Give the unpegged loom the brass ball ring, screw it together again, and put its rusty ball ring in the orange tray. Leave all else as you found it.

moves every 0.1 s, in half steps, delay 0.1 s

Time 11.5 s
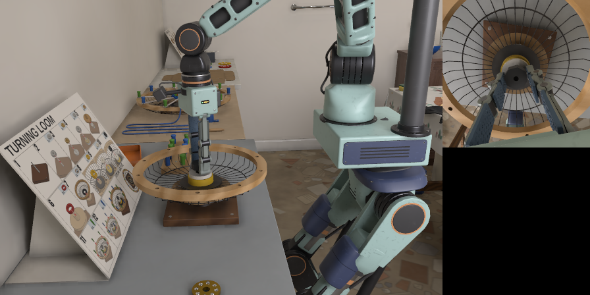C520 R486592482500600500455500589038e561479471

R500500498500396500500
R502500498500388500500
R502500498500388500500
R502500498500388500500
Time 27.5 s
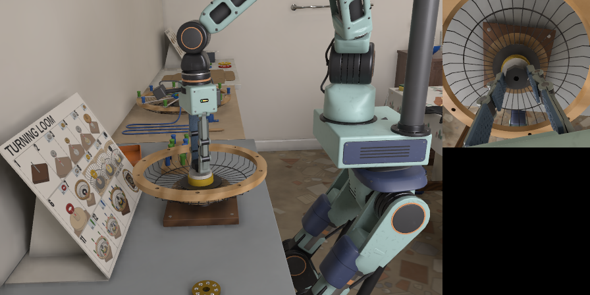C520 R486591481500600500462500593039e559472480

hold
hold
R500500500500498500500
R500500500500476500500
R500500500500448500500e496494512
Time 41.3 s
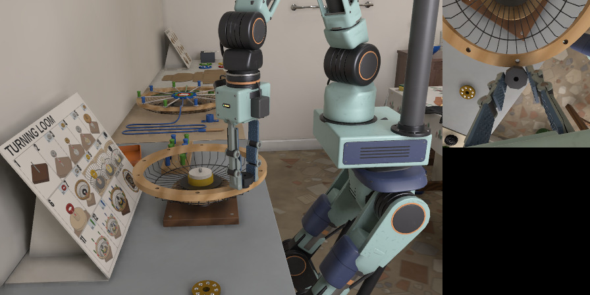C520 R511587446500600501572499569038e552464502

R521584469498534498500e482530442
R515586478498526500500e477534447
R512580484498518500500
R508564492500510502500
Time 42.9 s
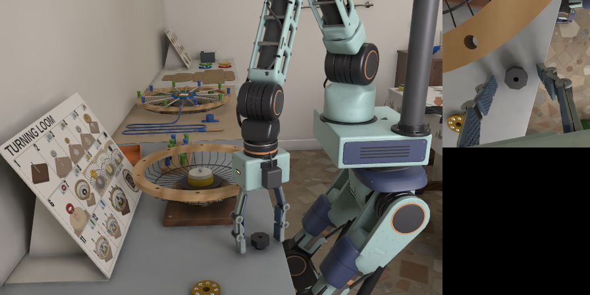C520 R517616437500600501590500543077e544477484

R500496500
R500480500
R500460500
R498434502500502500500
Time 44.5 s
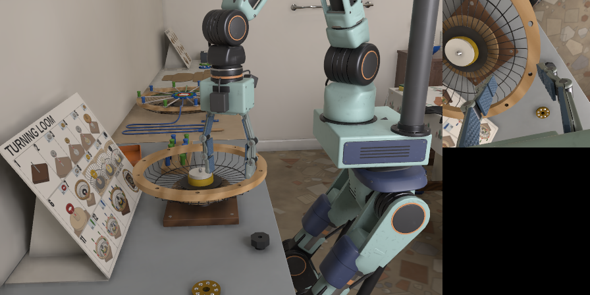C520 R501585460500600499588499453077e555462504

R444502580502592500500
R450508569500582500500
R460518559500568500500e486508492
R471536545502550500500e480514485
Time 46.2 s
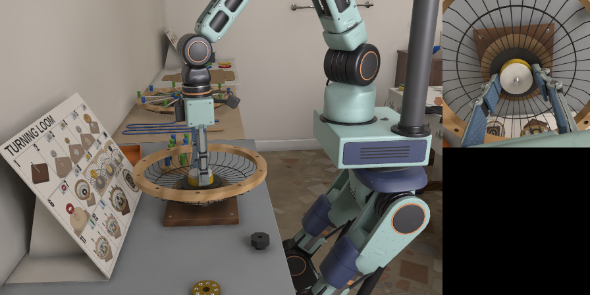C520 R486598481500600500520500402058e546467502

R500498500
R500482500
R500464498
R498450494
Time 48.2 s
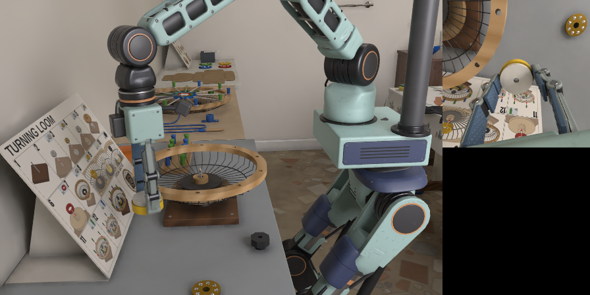C520 R462592434500600501543500410058e530489481

R494590486
R496584490500498500500e483542476
R498568494e487536480
R498548498e492524490
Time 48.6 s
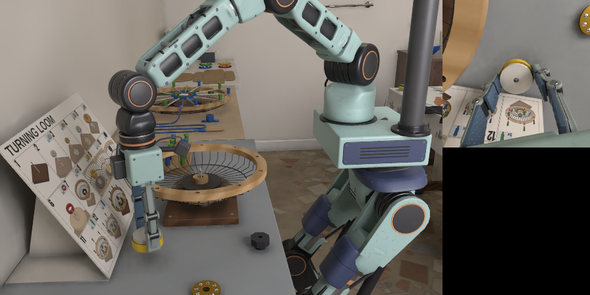C520 R461610431500600500545500411058e525498477

R500532500
R500514500
hold
hold
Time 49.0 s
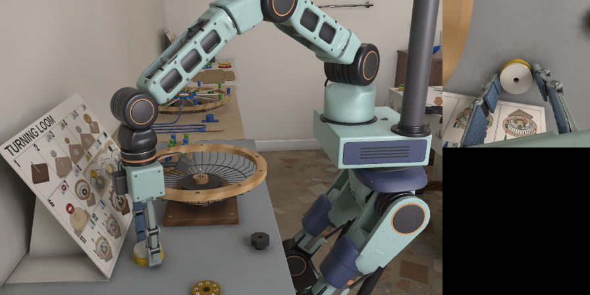C520 R461616431500600500545500411058e524502475

R500500500500500500514
hold
hold
hold
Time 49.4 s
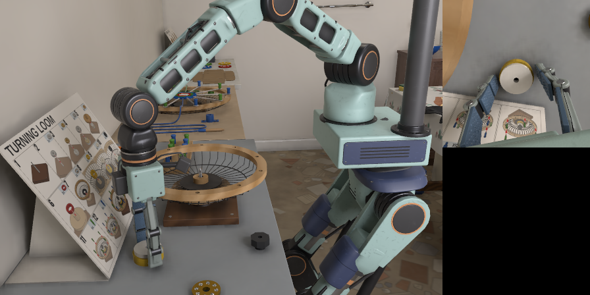C520 R461616431500600500545500411072e524502475

R500490500
R500472500
R502446504
R504424508
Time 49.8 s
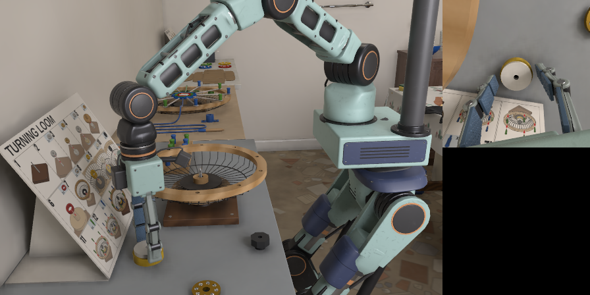C520 R461612431500600500545500411072e524501475

R506410514500502500500
R509408520500504500500
R515420532500506500500
R521438543500506498500
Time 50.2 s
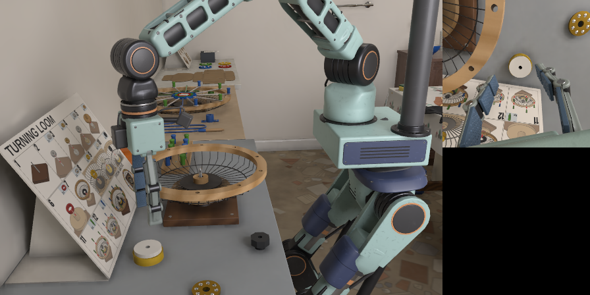C520 R463593435499600499543500410072e529491480

R530462559500508498500
R536482575502512500500
R542494587502514500500
R545498593500514498500
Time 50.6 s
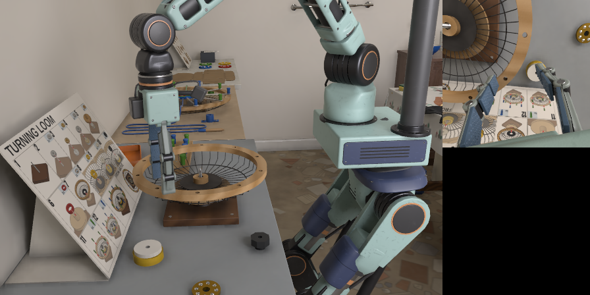C520 R470585449499600500536500407072e537478489

R547500597500514498500
R549500595502514498500
R542506585502512498500
R534516571502510498500
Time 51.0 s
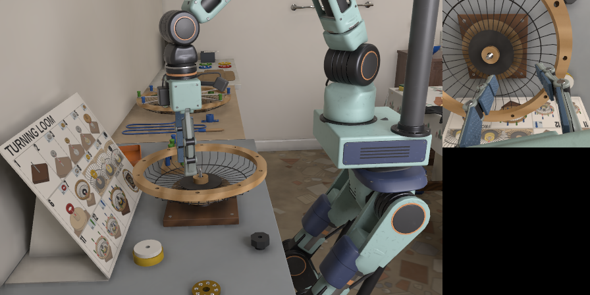C520 R480585470500600499526500403072e546468500

R526530555502508500500
R519546535500506500500
R511550520
R502544508502502498500
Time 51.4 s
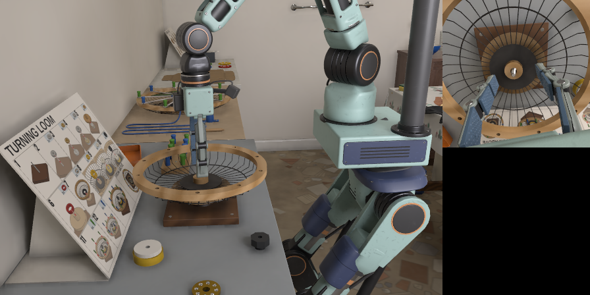C520 R485593481500600499520499402072e548465505

R500530502
R500514498
hold
hold
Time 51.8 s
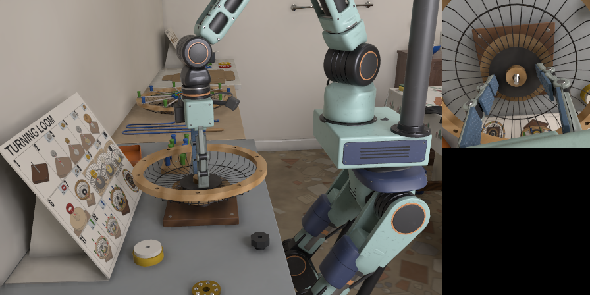C520 R485599481500600500520500402072e545467503

hold
R500498500500500500460
R500498500500500500460
R500500500500500500460
R500500500500500500460
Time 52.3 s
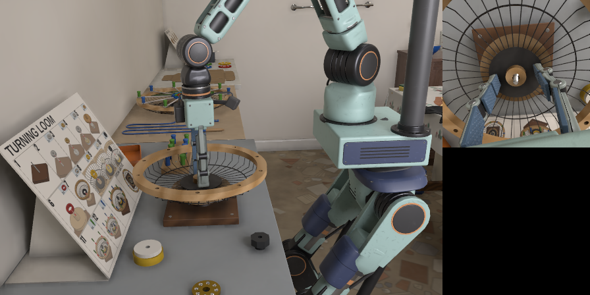C520 R485598481500600500520500402060e545467503

R500500500500500500471
hold
hold
hold
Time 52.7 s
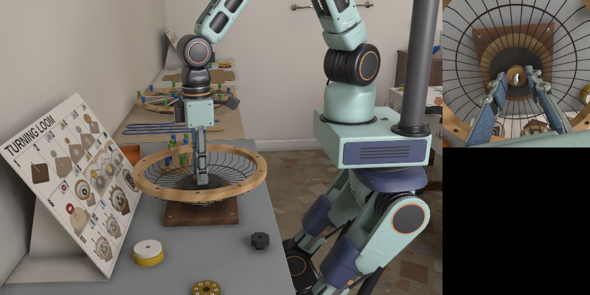C520 R485598481500600500520500402035e545467503

R500490500
R500472500
R500446500
R500420500
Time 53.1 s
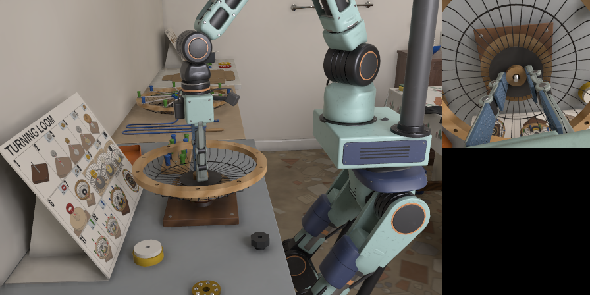C520 R485595481500600500520500402035e546467503

R500416502
R502432506
R506454518
R513478536
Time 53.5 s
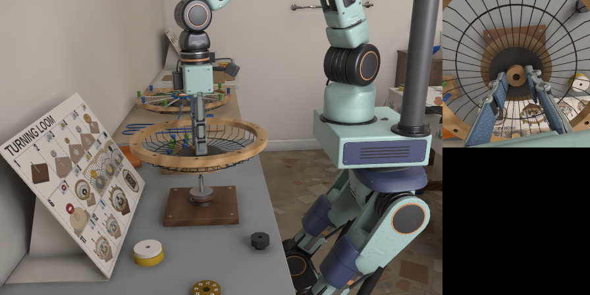C520 R486579482500600500520500402035e554462509

R520496555
R526510575
R532518589
R537524595500500500500
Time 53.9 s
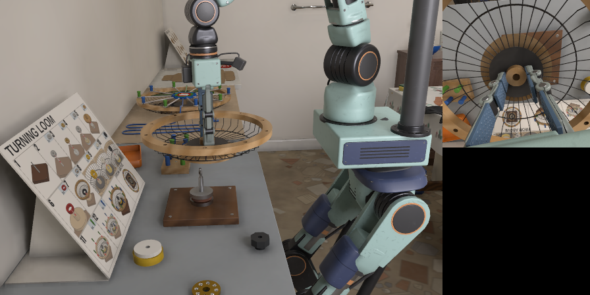C520 R491579496500600500520500402035e559459515

R537528599
R537532597
R535532595
R537534597
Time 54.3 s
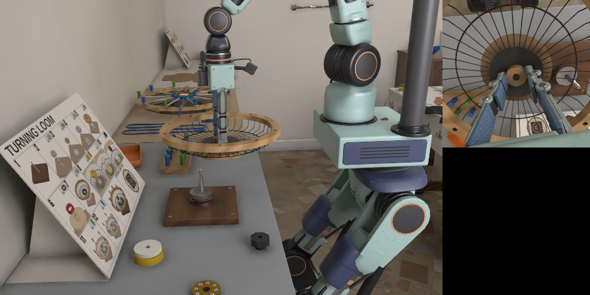C520 R498586517500600499520499402034e564457521

R535534597
R535534597
R535532597
R537532597e472506513
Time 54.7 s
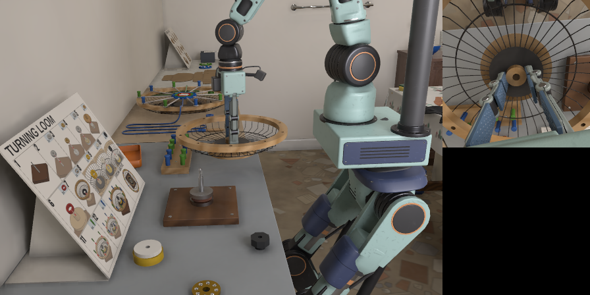C520 R506594539500600499520499402034e563457526

R535532591e466508513
R528530579e467510519
R522532559
R513534536
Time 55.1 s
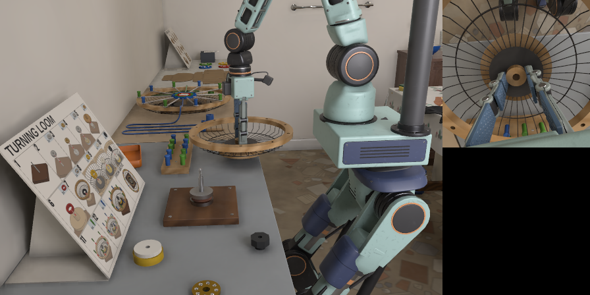C520 R513602557500600499520499402034e556459529

R506534516
R502530504
R500520500
R500508500
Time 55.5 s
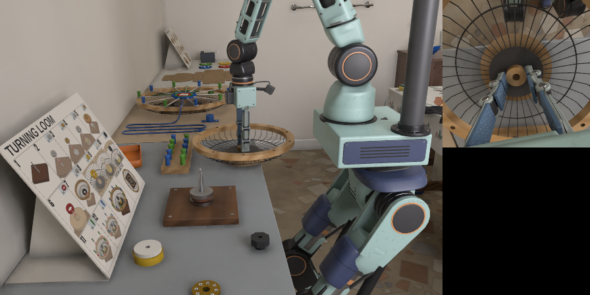C520 R514609560500600500520500402034e548462533

hold
hold
R500498500
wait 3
R500500500500500500538
hold
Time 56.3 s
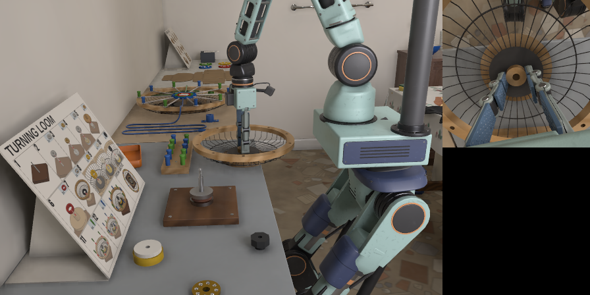C520 R514610561500600500520500402034e547463533

hold
hold
hold
hold
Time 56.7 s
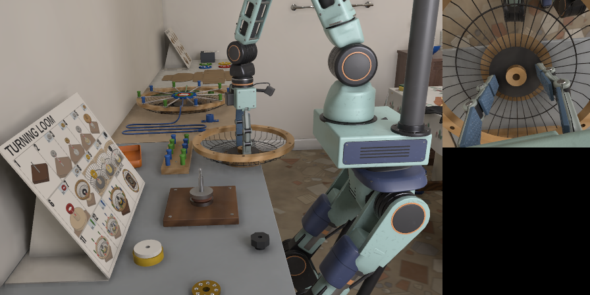C520 R514610561500600500520500402072e547463533

R500494500
R500478500
R498462496
R496448490
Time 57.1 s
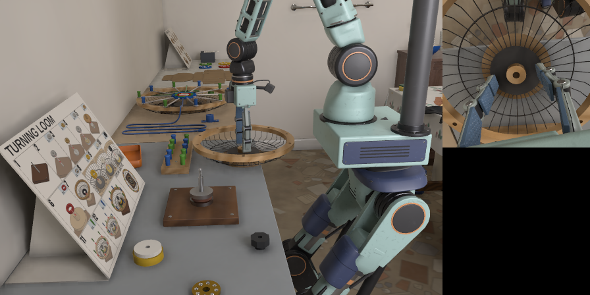C520 R514606560500600500520500402072e549462533

R493448480
R487460462
R478472443
R472480423
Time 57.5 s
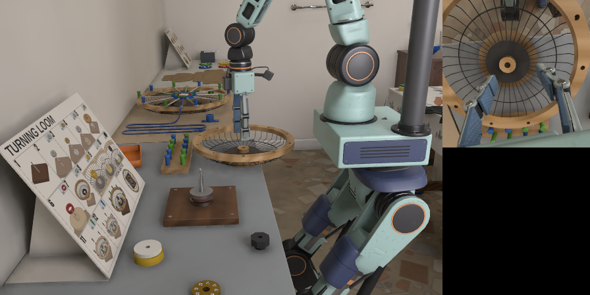C520 R512596554500600500520500402072e560458529

R468484411
R465486407
R463486403
R465488403
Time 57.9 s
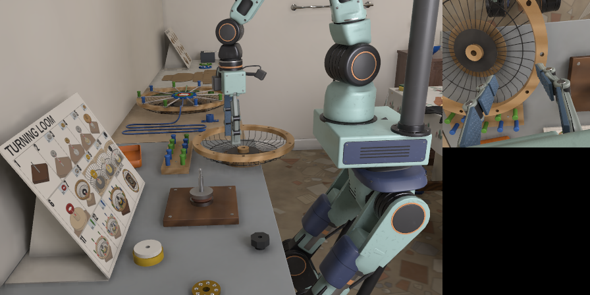C520 R505593535500600501520501402072e563457525

R465486403
R465486401
R465486403
R465486405
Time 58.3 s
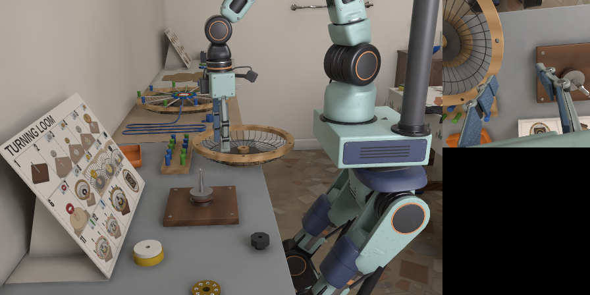C520 R497590513500600501520501402072e560458519

R463488405
R465490409
R472494421
R476504435
